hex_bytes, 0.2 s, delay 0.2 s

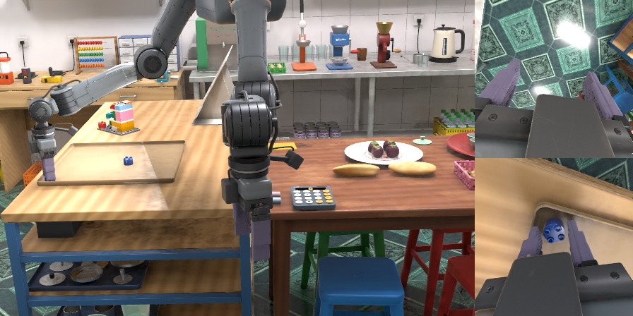R -611 646 1849, -1 100 1, -45 -1 89, 40. L 9 476 987, 0 100 0, -29 0 96, 94. Base. Camera 1527, -1 31 95, 100 3 0

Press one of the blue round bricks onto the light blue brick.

800800800800800800FF8800800800800800800000800800800
